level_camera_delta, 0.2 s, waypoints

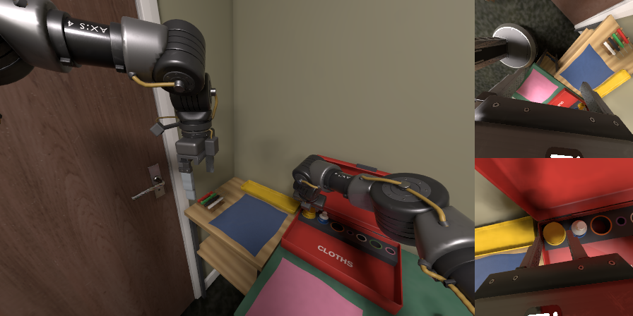R 309 518 577, 36 82 45, 79 0 -62, 47. L -90 249 374, 0 100 0, 22 0 98, 110. Base. Camera 612, 0 45 89, 100 0 0

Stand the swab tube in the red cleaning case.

R499481460500497501500 L500500499500500500500 B500500500
